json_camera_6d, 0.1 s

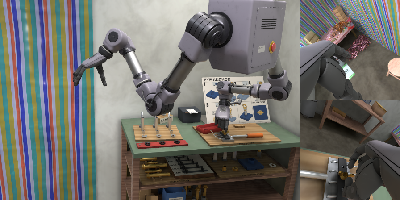R 409 171 1782, -3 96 27, -28 25 -93, 10, tips 15 29 108, 22 64 109, 5 44 74, -11 40 66, -27 38 59. L -252 -74 1384, -7 95 31, 100 4 8, 96, tips 15 12 123, 26 -105 124, 5 -106 125, -16 -106 122, -40 -102 103. Base. Camera 704, 3 -96 -28
{"right": {"position": [0.409, 0.171, 1.782], "rotation": [0.961, 0.099, -0.258, -0.275, 0.254, -0.927], "gripper": 0.010, "thumb": [0.015, 0.029, 0.108], "index": [0.022, 0.064, 0.109], "middle": [0.005, 0.044, 0.074], "ring": [-0.011, 0.040, 0.066], "little": [-0.027, 0.038, 0.059]}, "left": {"position": [-0.252, -0.074, 1.384], "rotation": [-0.067, -0.315, 0.947, 0.995, 0.043, 0.085], "gripper": 0.096, "thumb": [0.015, 0.012, 0.123], "index": [0.026, -0.105, 0.124], "middle": [0.005, -0.106, 0.125], "ring": [-0.016, -0.106, 0.122], "little": [-0.040, -0.102, 0.103]}, "base": [0.000, 0.000, 0.000]}

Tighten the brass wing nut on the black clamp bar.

{"right": {"position": [0.408, 0.183, 1.786], "rotation": [0.951, 0.108, -0.290, -0.309, 0.250, -0.918], "gripper": 0.004, "thumb": [0.015, 0.034, 0.108], "index": [0.021, 0.059, 0.109], "middle": [0.005, 0.044, 0.074], "ring": [-0.011, 0.041, 0.065], "little": [-0.027, 0.038, 0.059]}, "left": {"position": [-0.252, -0.074, 1.384], "rotation": [-0.067, -0.315, 0.947, 0.995, 0.043, 0.085], "gripper": 0.096, "thumb": [0.015, 0.012, 0.123], "index": [0.026, -0.105, 0.124], "middle": [0.005, -0.106, 0.125], "ring": [-0.016, -0.106, 0.122], "little": [-0.040, -0.102, 0.103]}, "base": [0.000, 0.000, 0.000]}
